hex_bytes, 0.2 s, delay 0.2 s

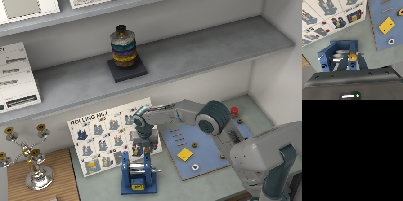R -100 1236 992, 0 100 0, 100 0 6, 31. Base. Camera 1417, -4 68 73, 100 6 0

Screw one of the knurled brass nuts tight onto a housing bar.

8008008008018022C3B8D800800800
